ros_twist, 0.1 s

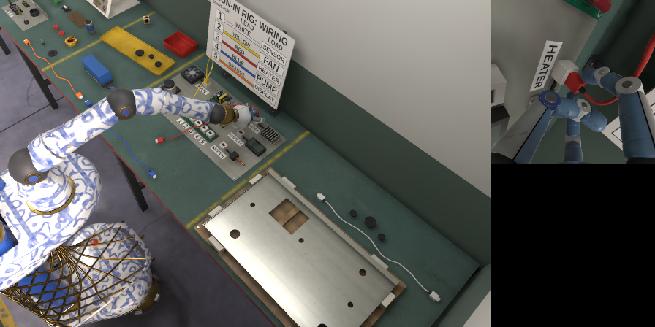R 821 -191 860, 74 -4 -67, 67 -6 74, 31, tips 0 28 101, 19 10 146, -19 10 147. Base. Camera 86 -948 2118, 37 41 -83, 74 -67 0

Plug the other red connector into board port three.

twist: {linear: {x: -0.006, y: 0.000, z: 0.004}, angular: {x: 0.00, y: 0.00, z: 0.00}}
gripper: {position: 0.031}
thumb: {thumb_x: 0.000, thumb_y: 0.000, thumb_z: 0.000}
index: {index_x: 0.000, index_y: 0.000, index_z: 0.000}
middle: {middle_x: 0.000, middle_y: 0.000, middle_z: 0.000}
cmd_vel: {linear: {x: 0.000, y: 0.000}, angular: {z: 0.00}}
